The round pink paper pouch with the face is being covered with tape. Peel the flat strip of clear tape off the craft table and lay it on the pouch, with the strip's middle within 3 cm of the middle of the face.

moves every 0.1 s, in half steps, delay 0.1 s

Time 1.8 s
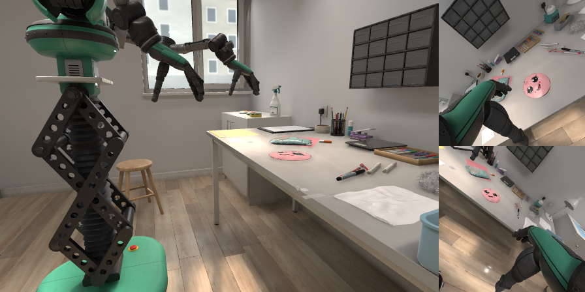C512 R475499423499600500597501526096t515488623i521606624m504606625r487607622l472604602e421377387 L530496517500600500404500474096t515512623i521394624m504394625r487393622l472396602e440442566

hold
L500498500
R500502500
R500506500e493512492 Le502504501
R500508500e487518490
R500512500e487522490
R500514500e491520493 Le504508505
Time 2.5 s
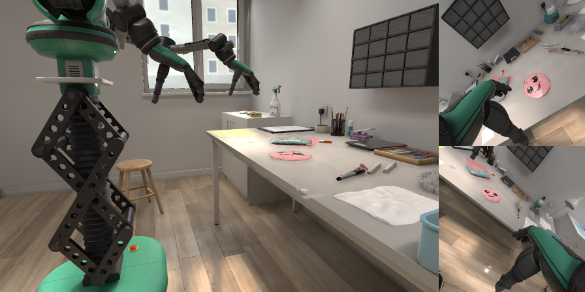C512 R475500423499600500597501526096t515488623i521606624m504606625r487607622l472604602e420379386 L530496517500600500404500474096t515512623i521394624m504394625r487393622l472396602e441443566

R500516500e492524494 Le504510505
R500520500e492526494 Le504514505
R500522500e494528495 Le505516506
R500526500e494530495 L499498502e505516506
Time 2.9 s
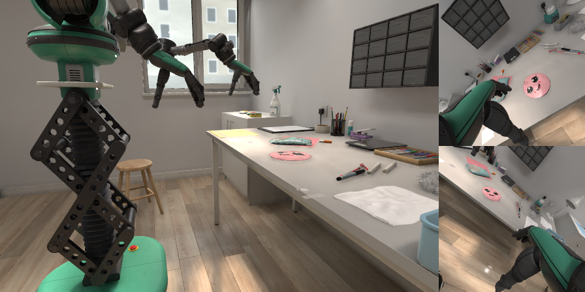C512 R475503423499600500597501526096t515488623i521606624m504606625r487607622l472604602e418384384 L530496517500600500404500474096t515512623i521394624m504394625r487393622l472396602e441445567

R500528500e486538492 Le507518508
R501530498e477548484 L500496500e507520508
R498534499e476556482 Le508522506
R500538500499500502500e484554485 Le508522506
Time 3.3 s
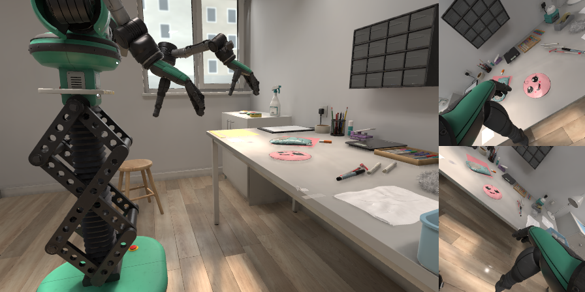C512 R475510423499600500597501526096t515488623i521606624m504606625r487607622l472604602e416392382 L530496518500600500404500474096t515512623i521394624m504394625r487393622l472396602e442449569

R499544502499500504500e498548493 Le509524507
R500548500e509544502 Le511526509
R500550500499500504500e512540504 Le511526509
R500552500e515544504 Le512528507
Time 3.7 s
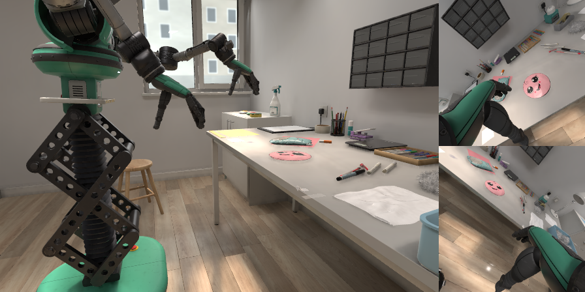C512 R475518423497600500597503526096t515488623i521606624m504606625r487607622l472604602e415403380 L530495517500600500404500474096t515512623i521394624m504394625r487393622l472396602e444454570

R500554500499500504500e518546503 Le512528507
R500558500499500504500e520548503 Le512528507
R500560500498500506500e523550503 Le514528505
R500562500498500506500e523552503 L500498500e514528505
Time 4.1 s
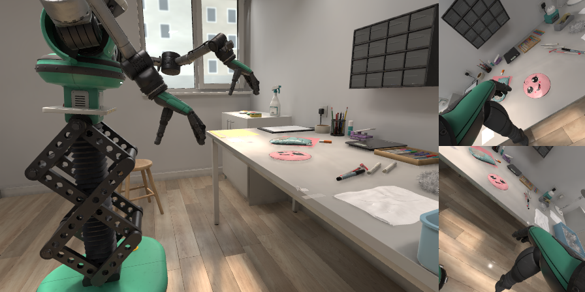C512 R475530423494600499596506526096t515488623i521606624m504606625r487607622l472604602e418412381 L530495517500600500404500474096t515512623i521394624m504394625r487393622l472396602e447460572

R500564500498500506500e524552501 Le514528505
R497564500498500506500e525552504 L499498502e515528504
R497562500498500506500e524550506 Le515528504
R497562500498500506500e524548506 Le516530502
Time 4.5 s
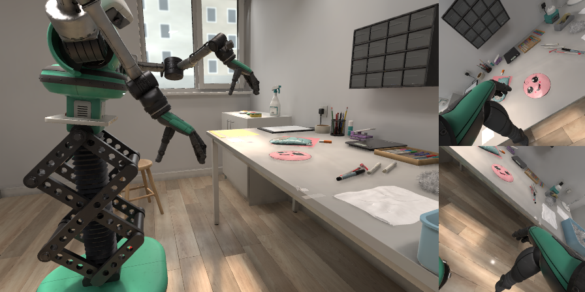C512 R475543423490599497596510526096t515488623i521606624m504606625r487607622l472604602e423423381 L530495517500600500404500474096t515512623i521394624m504394625r487393622l472396602e450466573

R498562499498500506500e524550506 Le517530501
R498562499498500506500e525550507 Le517530501
R498564499499500507500e525550507 Le517528501
R497564500499500507500e527550508 Le517530501
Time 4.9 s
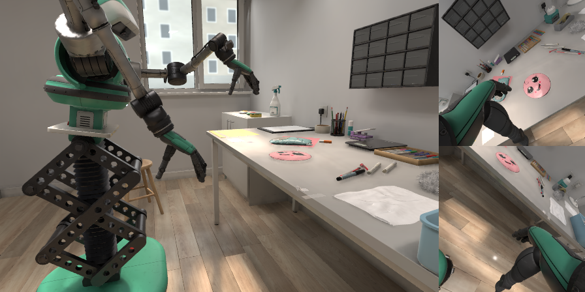C512 R474556423486599496595515526096t515488623i521606624m504606625r487607622l472604602e428433383 L530495517500600500404500474096t515512623i521394624m504394625r487393622l472396602e453472573

R496564499498500506500e527550508 Le518530499
R496562499498500506500e527550508 Le518530499
R496562499498500509500e527552508 Le518528499
R496566499498500509500e528554506 Le520528497
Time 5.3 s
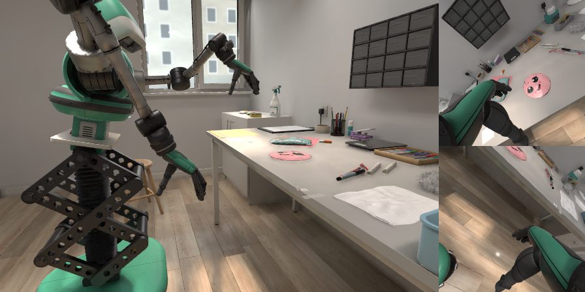C512 R473569422481598495595520526096t515488623i521606624m504606625r487607622l472604602e434443384 L530495517500600500404500474096t515512623i521394624m504394625r487393622l472396602e457478574

R496568499497500508500e529556508 Le520530497
R494568498497500508500e530554510 Le521530496
R496564499498500509500e529550512 L500500500e522530494
R494562498498500509500e527548514 Le521530493
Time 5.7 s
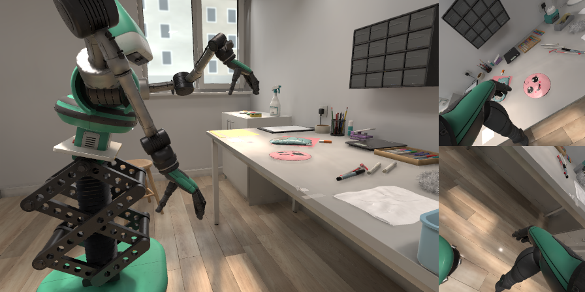C512 R472583422475597493593526525096t515488623i521606624m504606625r487607622l472604602e440454386 L530495517500600500404500474096t515512623i521394624m504394625r487393622l472396602e461484573

R494558498499500507500e527548514 Le521530493
R493556499498500506500e527546511 Le518526493
R493554499498500506500e525546507 L500500500e515522494
R493550499498500506500e524544506 Le514520495
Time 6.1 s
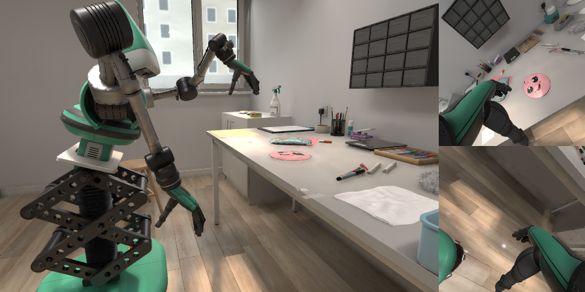C512 R471595422470595492592531525096t515488623i521606624m504606625r487607622l472604602e445464389 L530495517500600500404500474096t515512623i521394624m504394625r487393622l472396602e465490572

R494548498499500507500e524540506 Le512520494
R494542498498500506500e522538504 L498502499e512518494
R494538498498500506500e519534505 Le509516495
R494534501498500506500e518530503 L500502500e508512496
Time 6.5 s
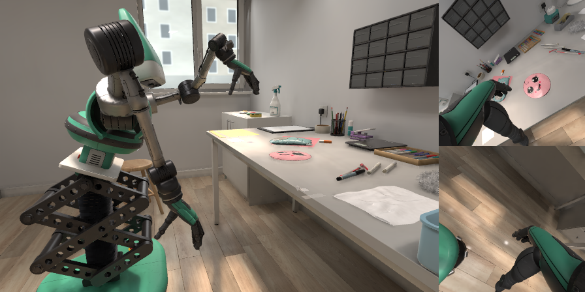C512 R469605421466593491590536524096t515488623i521606624m504606625r487607622l472604602e450472390 L530495517500600500404500474096t515512623i521394624m504394625r487393622l472396602e467494571

R496530499499500504500e516528505 Le508512496
R496526499500500503500e513522503
R497520498500500503500e512518501 L500502500
R497516500e508516499
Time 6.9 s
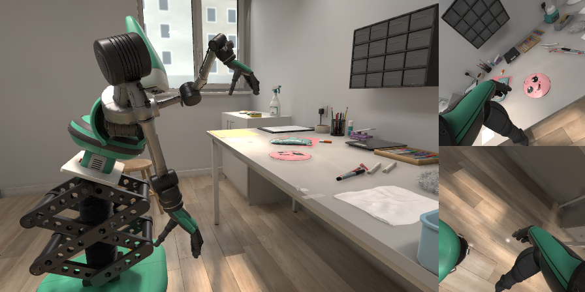C512 R468611421463592490589539524096t515488623i521606624m504606625r487607622l472604602e453477391 L530495517500600500404500474096t515512623i521394624m504394625r487393622l472396602e469496570

R497512500499500502500e506512499 L500504500
hold
hold
L499498502
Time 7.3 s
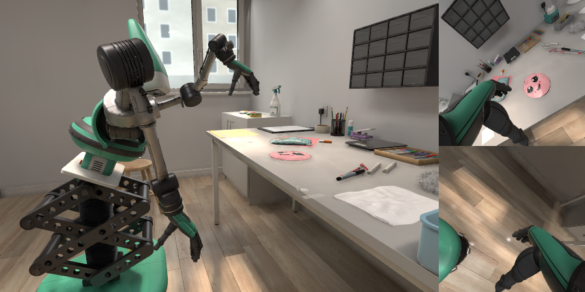C512 R468613421461592490589540524096t515488623i521606624m504606625r487607622l472604602e454480391 L530496517500600500404500474096t515512623i521394624m504394625r487393622l472396602e469497569

hold
hold
hold
Rm500497500
Ri498500500m500480498r500487501l500497502
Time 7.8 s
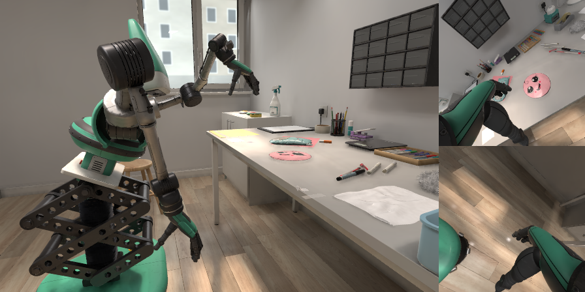C512 R468613421462592490589540524096t515488623i521606624m504606625r487607622l472604602e454480391 L530495517500600500404500474096t515512623i521394624m504394625r487393622l472396602e469497569

Ri496500500m501453483r500460494l502476507
Ri495500500m502444459r502439468l506444494
Rm502460454r503449451l507439465
Ri498500500m501484467r502475453l504462454
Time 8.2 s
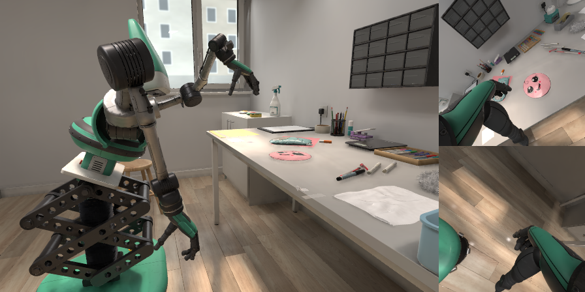C512 R468613421461592490589540524080t515488623i517606624m505559608r487565614l474576609e454480391 L530495517500600500404500474096t515512623i521394624m504394625r487393622l472396602e469497569

Rm501497486r501495474l501490464
Rl500500488
R500500500t500501500i500499500r500500497l501501495
R519484492502500491500t500506501i500493501
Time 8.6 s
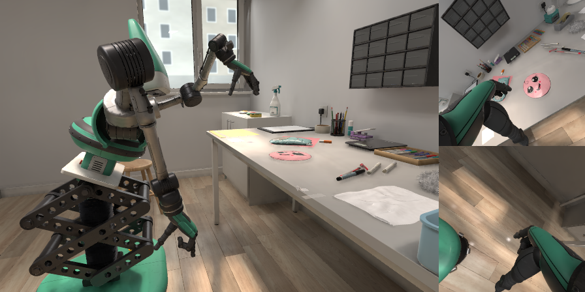C512 R468613421462592490589540524072t515488623i516605624m506544575r490540567l478538562e454480391 L530495518500600500404500474096t515512623i521394624m504394625r487393622l472396602e469497569

R545458481506500479500t500512501i500489501
R562440475509500469500t500515501i500486501
R564436473508500466500t500513500i500486500
R564436473508500466500t500512500i500487500
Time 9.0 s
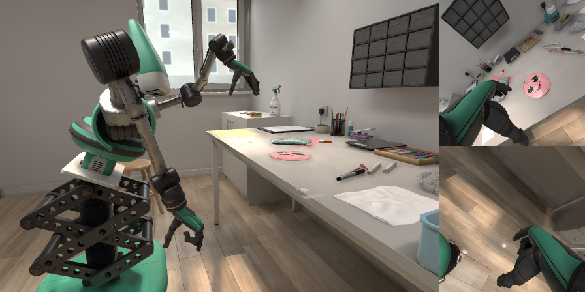C512 R476606418473596493593528525055t515499624i516594625m506544575r490540566l479539560e444475391 L530495518500600500404500474096t515512623i521394624m504394625r487393622l472396602e469497569

R566436473510500465500t499514500i499487500
R569436473510500465500t500514500i500488500
R569436473510500465500t500511500i500489500
R569436473510500465500t500508500i500495500
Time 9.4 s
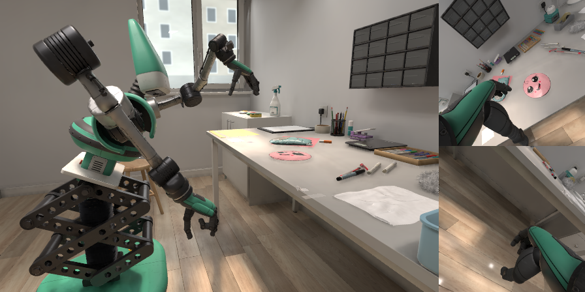C512 R491593413497600499596503526030t515515624i515577625m506544575r490540566l479539560e423476388 L530496518500600500404500474096t515512623i521394624m504394625r487393622l472396602e469497570

R570436471510500465500t500501500i500496500
R570434471510500465500t500502500
R570434471509500462500t500503499i500495499l500500499
R572434472509500462500t500499500i499500500 L500500500
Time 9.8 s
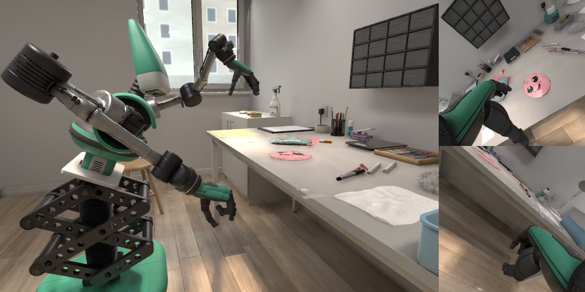C512 R506580408522597506594478526021t515521624i515570625m506543574r490540566l479539560e409486385 L530495517500600500404500474096t515512623i521394624m504394625r487393622l472396602e469497569

R573434471509500462500t500503500i500497500
R566440473509500462500t501511498i501490498m500500497r500501498l500500498
R556452477509500462500t501500500i500500501m499500500r500501500l501500500
R549460482510500465500t500498501i500504501m500500501
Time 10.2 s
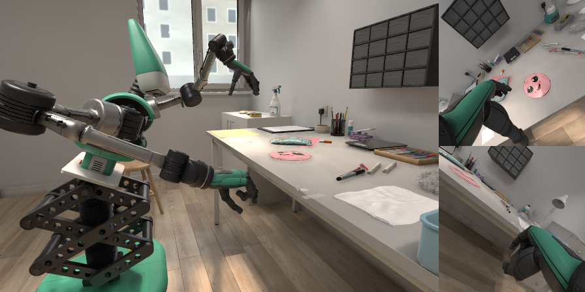C512 R522567402546588513585452524014t515526624i515566625m507543574r490540566l478539559e402504381 L530496517500600500404500474096t515512623i521394624m504394625r487393622l472396602e469497570

R552462485510500467500t499495501i499507501r500500501l500500501
R565466492508500473500
R578472497506502479500 L500500500
R581484507505502481500
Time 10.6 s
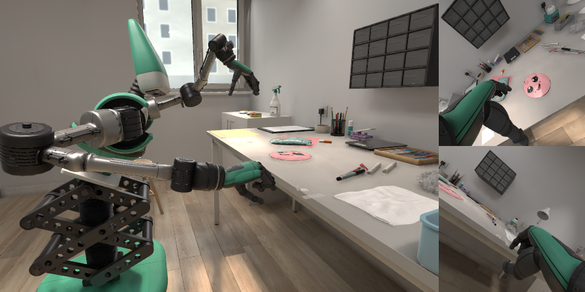C512 R534559400564574518572433520018t515524624i515570625m507543575r490541566l478539559e404524380 L530495517500600500404500474096t515512623i521394624m504394625r487393622l472396602e469497570

R574496512506502479500
R549500512504500485500
R521500506502500491500
hold
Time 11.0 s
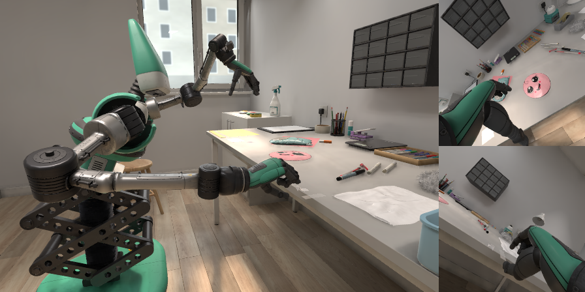C512 R549557402573565520563424517018t515524624i515570625m507543575r490540566l478539559e416537379 L530496517500600500404500474096t515512623i521394624m504394625r487393622l472396602e469497569

R497500500
hold
R510510500
R526522500
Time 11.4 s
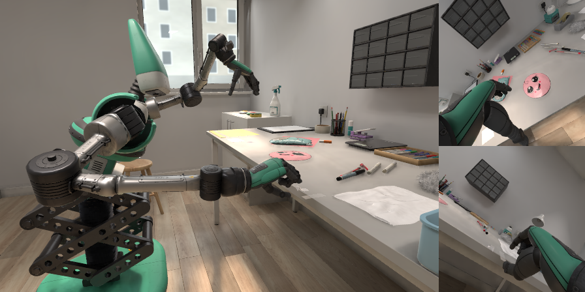C512 R549557402574564520562423517018t515524624i515570625m507543575r490540566l478539559e416538379 L530496517500600500404500474096t515512623i521394624m504394625r487393622l472396602e469497569

R536528500
R534522501
R528514504
R522504504
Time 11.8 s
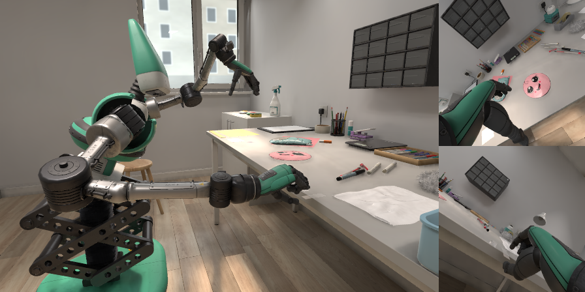C512 R555562402574564520562423517018t515524624i515570625m507543575r490540566l478539559e422542380 L530496517500600500404500474096t515512623i521394624m504394625r487393622l472396602e469497569

R513500503
hold
hold
Rt500501500i500499500
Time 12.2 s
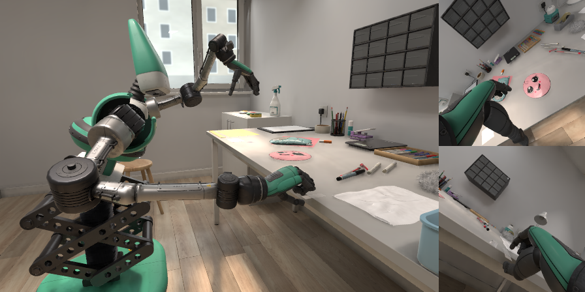C512 R558562402574564520562423517018t515524624i515570625m507543575r490540566l478539559e425543380 L530496517500600500404500474096t515512623i521394624m504394625r487393622l472396602e469497569

Rt500505500i500495500
hold
Rt500504500i500495500
Rt500504500i500495500
Ri500495500
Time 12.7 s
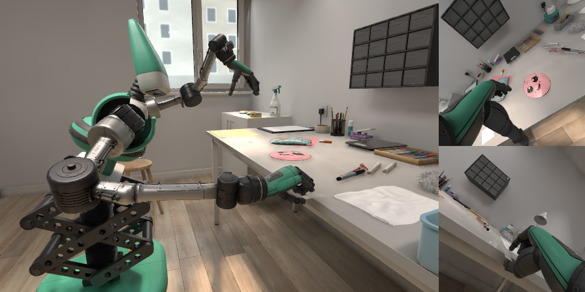C512 R558562402574564520562423517010t515529624i515565625m507543575r490540566l478539559e425543380 L530496517500600500404500474096t515512623i521394624m504394625r487393622l472396602e469497569

Rt500504500i501495500
Rt500504500i501494500
Rt500504500i501495500
Rt500504500i500495500
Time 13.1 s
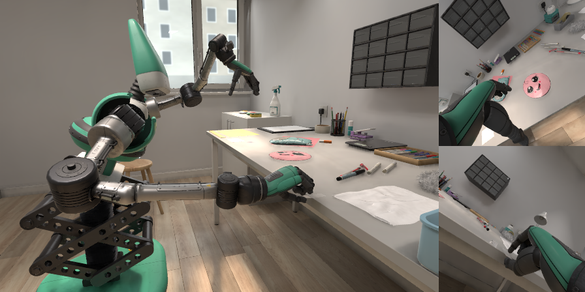C512 R558562402574564520562423517002t515534624i516558626m507543575r490540566l478539559e425543380 L530496517500600500404500474096t515512623i521394624m504394625r487393622l472396602e469497569

Rt500504500i500494500
Rt500504500i501495500
Rt500504500i501496499
Rt500504500
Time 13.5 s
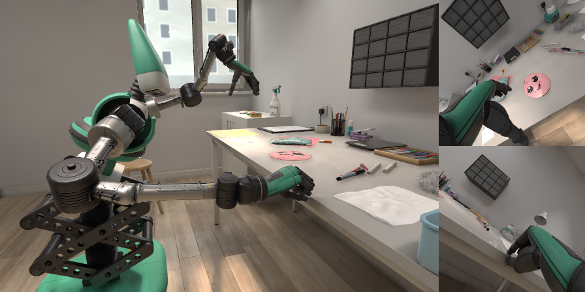C512 R558562402574564520562423517000t515538624i517553626m507543575r490540566l478539559e425543380 L530496517500600500404500474096t515512623i521394624m504394625r487393622l472396602e469497569

Rt500501500i500497499m500500499
Rm500500498r500500499l501500499
hold
hold
